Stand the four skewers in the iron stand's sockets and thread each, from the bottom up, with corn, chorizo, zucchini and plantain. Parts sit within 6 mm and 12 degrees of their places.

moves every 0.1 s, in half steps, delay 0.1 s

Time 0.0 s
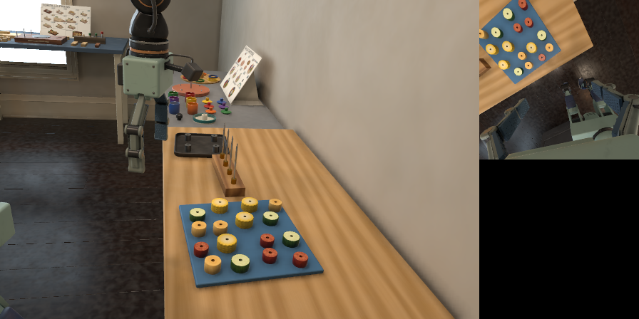C524 R470576412499600500491500400138e387489388

hold
B500501500
B502504502
B503508504
B505512505
B506515507
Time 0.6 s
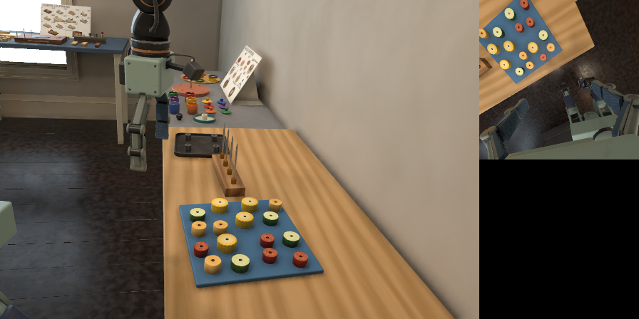C524 R470576415499600500491500400138e388489390

B507518509
B509522510
B510526511
B511528512
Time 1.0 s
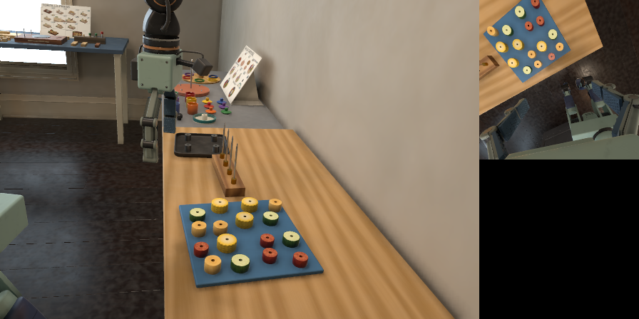C524 R473575425499600500494500400138e391489398

B512530514
B513532515
B513535516
B514536516
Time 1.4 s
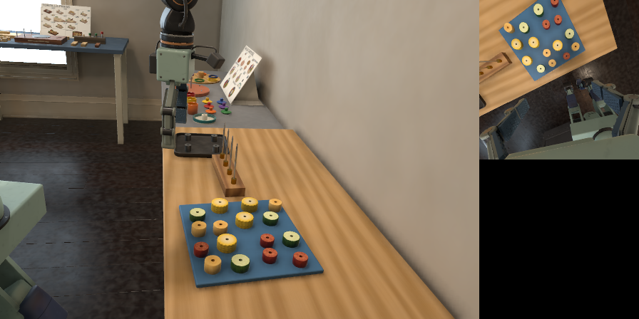C524 R478576442499600500498500400138e397489412

B514537517
B515538517
B515539517
B515538517
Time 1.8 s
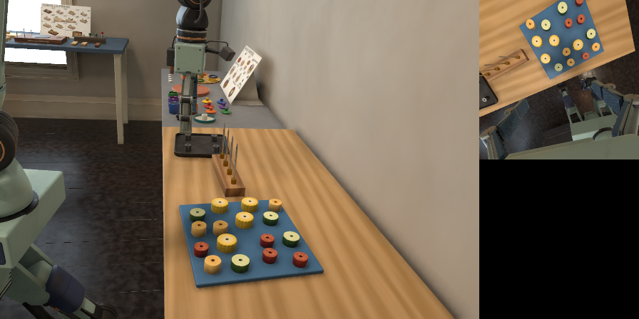C524 R482576464499600500503500400138e403489429

B514538518
B514537517
B514537516
B514534515
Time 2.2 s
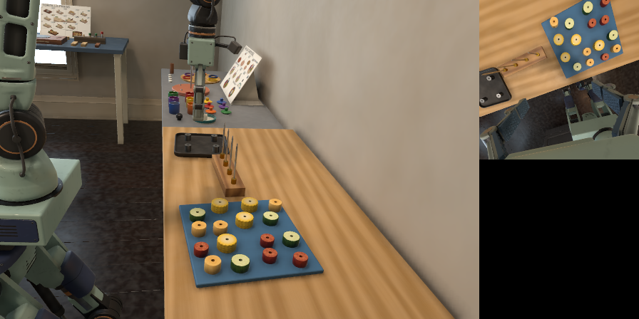C524 R485576486499600500509500400138e408489448

B513532515
B511530514
B510528513
B510525511
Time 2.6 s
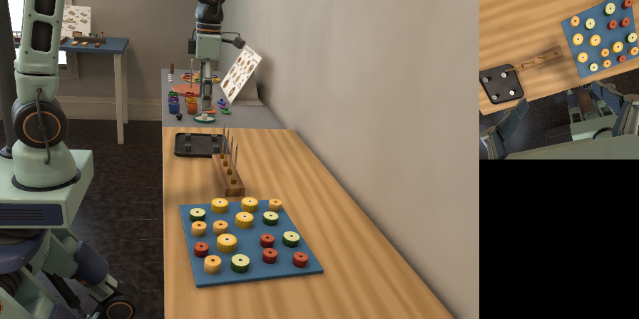C524 R488576505499600500513500401138e412489463

B509522509
B507518508
B506514507
B504511505
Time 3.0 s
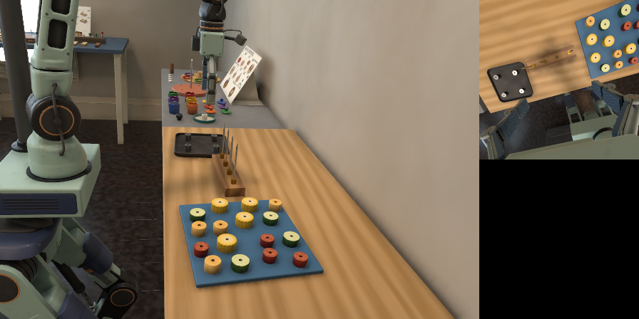C524 R488576519499600499516500401138e414489474

B503507503
hold
hold
hold
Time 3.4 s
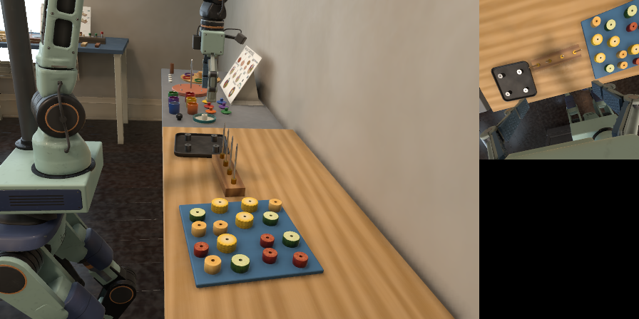C524 R489576523499600499517500401138e415489478

hold
hold
hold
R511512519500500500460
R523526540500500500460
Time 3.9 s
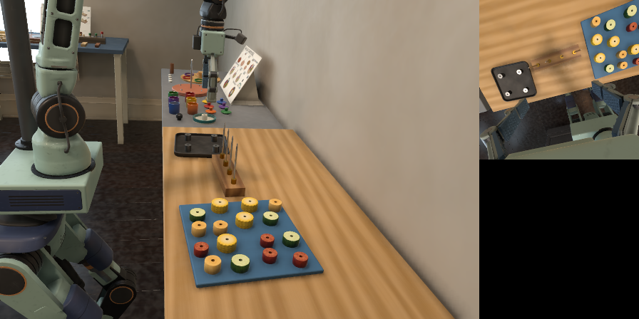C524 R489576523499600500517500401138e415489478

R531542560500500500460
R538548569500500500460
R540552573500500500460
R538552569501500498460
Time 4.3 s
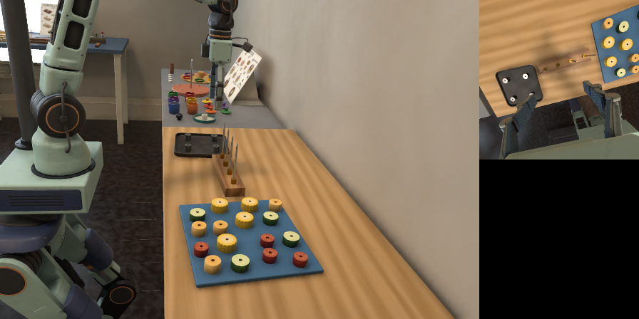C524 R495583534499600499517499401102e425492486

R529546554501500498460
R520536536503500499463
R511518519
hold
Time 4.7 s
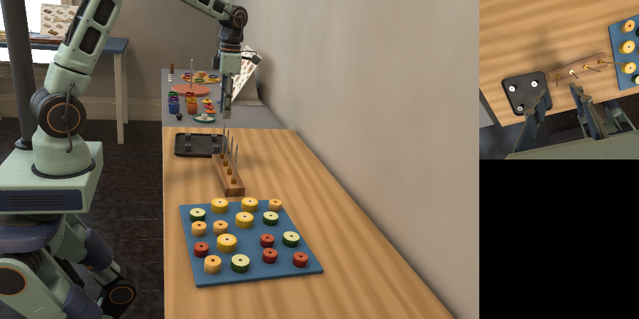C524 R502594546499600499517499401044e436498495

hold
hold
R501532498
R499564497
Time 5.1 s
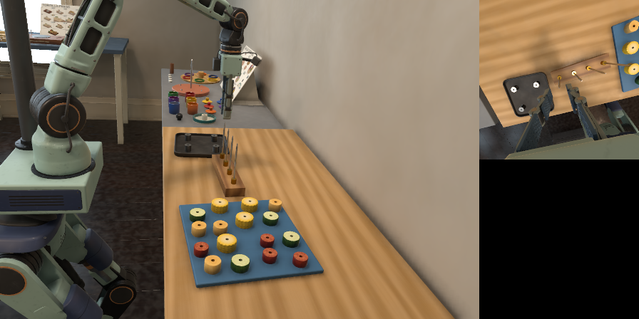C524 R502594547499600500517500401036e436498495

R500592500
R500602500
R500608500
R500600500
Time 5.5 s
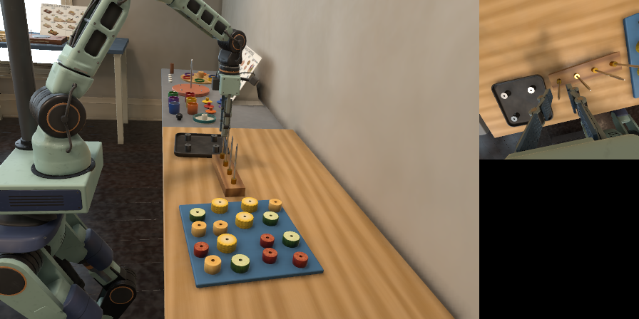C524 R502609547499600500517500401036e441502499

R500574500
R500550500
R500522500
hold
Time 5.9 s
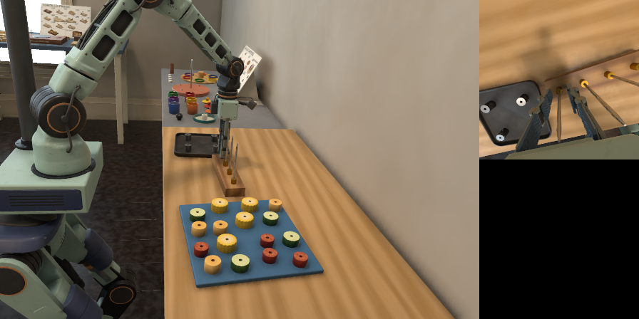C524 R502628547499600500517500401036e447507503

hold
hold
R500500500498500499473
hold
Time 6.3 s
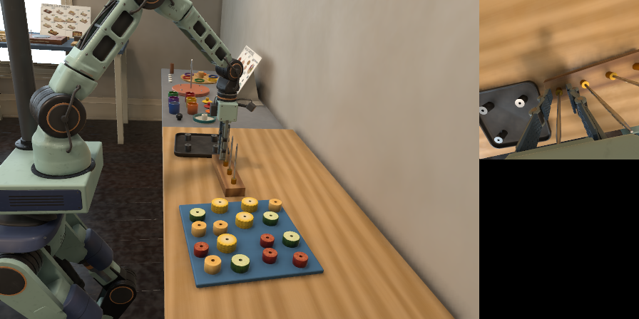C524 R502630547499600500517500401036e447507503

R500500500500500500500
hold
hold
hold
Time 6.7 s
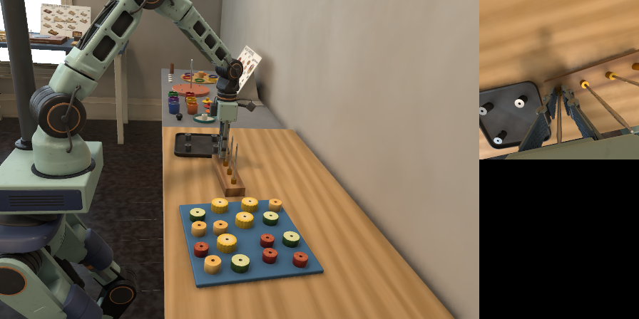C524 R502630547499600499517500401015e447507503

R500496500
R500478500
R498456504
R483444521
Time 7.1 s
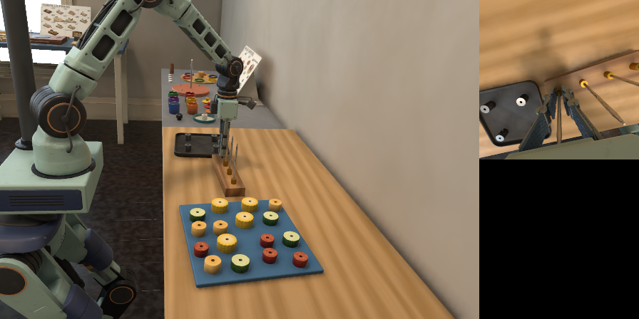C524 R502627547500600500517500401015e446506503

R468444542
R453466564
R442490579
R437504585
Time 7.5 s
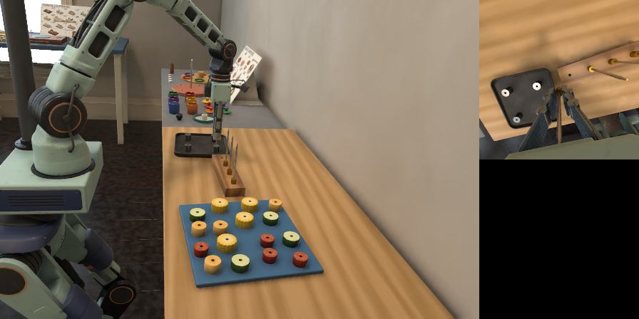C524 R495618555500600500517500401015e440503503

R436504587
R437504585
R436506587
R438510586
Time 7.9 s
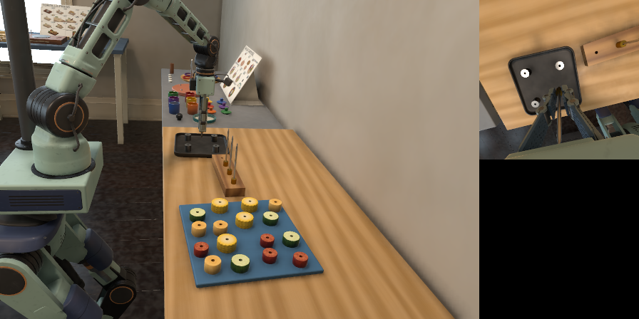C524 R480619576500600499517499401015e437506512

R441514580
R451518565
R464518547
R482512524
